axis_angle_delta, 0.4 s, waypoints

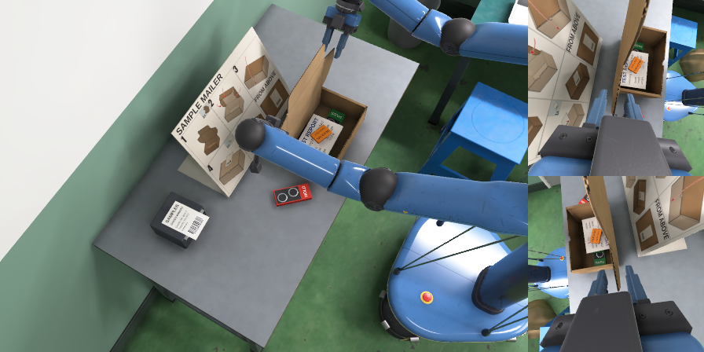R 718 -160 1015, 0 57 -82, 100 0 0, 35. L 718 165 1014, 0 -57 -82, -100 0 0, 33. Base. Camera 375 766 2180, 24 -36 -90, -87 -50 -3

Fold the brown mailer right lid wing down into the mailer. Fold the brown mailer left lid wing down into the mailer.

right position: -0.1 0.8 -1.2; rotation: 0.01 0.05 1.00 0.5; gripper: 0.9
left position: 0.0 -0.8 -1.1; gripper: 0.6
base: 0.0 0.0 0.0
